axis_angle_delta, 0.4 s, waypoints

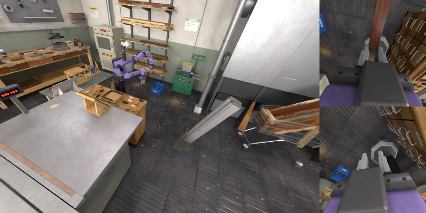R 502 -161 172, 0 0 -100, -53 -85 0, 30. L 502 157 251, 0 0 -100, 0 -100 0, 24. Base. Camera 1343 -1669 1115, -24 73 -64, 92 38 10

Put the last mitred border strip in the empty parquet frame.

right position: 0.0 -0.1 -0.1; rotation: 0.56 0.46 -0.68 0.4
left position: 0.0 -0.1 0.0; rotation: 0.77 -0.63 0.03 0.1; gripper: 1.4
base: 10.9 -1.0 -11.5
